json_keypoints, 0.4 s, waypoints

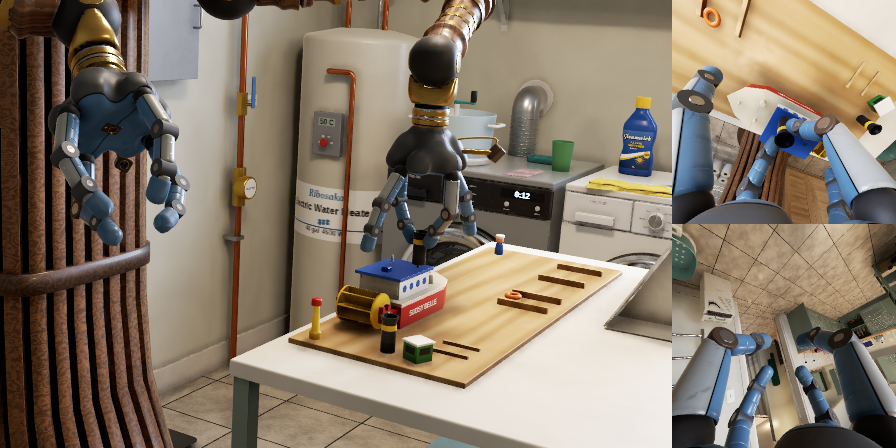R 566 -543 279, 63 -39 -67, 74 3 68, 56, tips 0 -38 179, 38 0 179, 0 38 179, -38 0 179. L 586 120 141, 0 0 -100, 95 -33 0, 16, tips 0 18 179, 116 0 177, -1 -18 179, -116 0 177. Base. Camera 1259 -1304 498, -49 84 -22, 86 52 6
{"right": {"points": [490.0, -496.1, 358.8, 537.6, -544.6, 252.7, 593.9, -542.1, 304.4], "thumb": [0.0, -38.3, 179.2], "index": [37.8, -0.1, 178.8], "middle": [0.3, 37.8, 178.6], "ring": [-37.7, -0.2, 179.1]}, "left": {"points": [586.6, 119.5, 260.7, 603.6, 114.0, 140.6, 569.1, 125.9, 140.7], "thumb": [0.0, 17.6, 178.6], "index": [115.8, 0.0, 177.0], "middle": [-0.7, -18.4, 178.7], "ring": [-116.4, 0.0, 176.8]}, "base": [0.0, 0.0, 0.000]}

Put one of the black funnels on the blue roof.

{"right": {"points": [490.0, -496.1, 359.1, 537.7, -544.5, 253.1, 593.8, -542.0, 304.7], "index": [37.8, 0.0, 178.7], "middle": [-0.1, 37.6, 178.6], "ring": [-37.5, -0.2, 179.1]}, "left": {"points": [585.9, 119.7, 260.7, 592.2, 110.7, 140.7, 580.5, 129.3, 140.7], "thumb": [0.0, 8.4, 173.5], "index": [116.4, 0.0, 176.4], "middle": [0.1, -4.6, 170.4], "ring": [-116.2, 0.0, 176.9]}, "base": [-0.1, 0.0, 0.000]}
